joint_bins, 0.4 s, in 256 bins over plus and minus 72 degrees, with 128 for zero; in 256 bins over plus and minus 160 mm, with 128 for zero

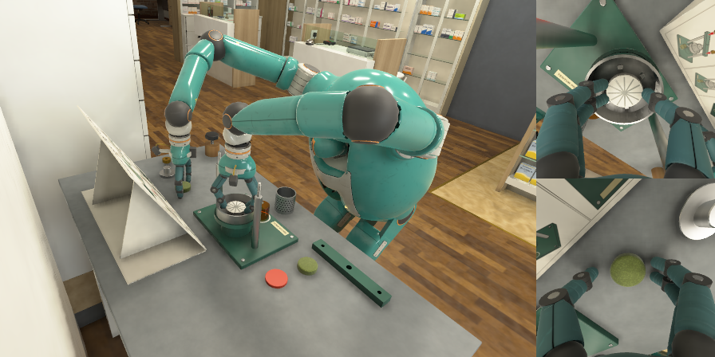R joints 130 64 -117 98 -73 59 -11, 537 -208 17, 1 1 -100, -46 -89 -1, 73, tips 0 -48 146, 12 42 147, -12 43 147. L joints 135 49 -102 103 -72 70 41, 476 44 90, 0 0 -100, 81 -58 0, 45, tips 0 31 146, 12 -31 146, -12 -31 146. Torso joints 377. Base. Camera 787 655 590, -47 -71 -52, -86 51 8

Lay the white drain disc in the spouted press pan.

128 128 128 128 128 128 128 123 128 130 128 128 123 128 128 123 128 128 128 128 128 128 128 128 61 128 128 128 128 128 128 128 128 128 128 128 128 128
